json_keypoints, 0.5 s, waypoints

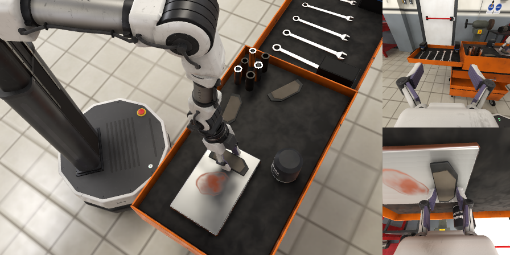R 487 -436 827, 24 -23 -94, 70 71 1, 45. L 463 328 996, 78 -63 -7, -63 -78 -2, 96. Camera 384 -814 1774, 1 47 -88, 97 -21 -10
{"right": {"points": [457.8, -408.4, 940.2, 464.1, -459.4, 827.0, 510.0, -412.9, 827.5]}, "left": {"points": [369.4, 403.2, 1005.0, 426.3, 283.1, 995.4, 499.1, 373.4, 997.5]}}

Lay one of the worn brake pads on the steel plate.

{"right": {"points": [457.5, -408.7, 940.6, 455.0, -468.8, 827.3, 518.8, -404.0, 828.0]}, "left": {"points": [369.4, 403.2, 1004.9, 426.3, 283.1, 995.3, 499.1, 373.3, 997.6]}}
